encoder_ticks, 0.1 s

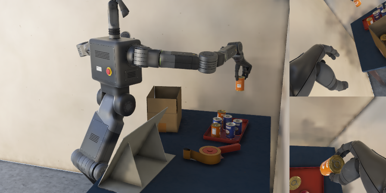R joints 81 54 -74 68 73 -62 20, 617 -409 1062, -3 5 -100, 100 -7 -4, 46, tips 15 16 124, 24 77 125, 6 76 125, -10 41 57, -21 40 52. L joints 53 74 -42 121 90 -58 -4, 420 245 1113, 12 -12 -98, -69 70 -17, 75, tips 15 -2 124, 24 -92 125, 6 -91 125, -10 -40 66, -21 -39 59. Torso joints 379. Base. Camera -1106 -1565 1592, 61 73 -30, 76 -65 -4
2969,2659,1207,2822,2880,1345,2274,46,15,16,124,24,77,125,6,76,125,-10,41,57,-21,40,52,2648,2890,1574,3421,3075,1387,2007,75,15,-2,124,24,-92,125,6,-91,125,-10,-40,66,-21,-39,59,379,0,0,2048

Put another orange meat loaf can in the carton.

2985,2692,1221,2934,2891,1299,2290,31,16,39,119,23,64,123,5,64,122,-10,41,57,-21,41,51,2648,2891,1574,3421,3075,1387,2007,75,15,-2,124,23,-92,125,6,-91,125,-10,-40,67,-21,-39,59,379,0,0,2048
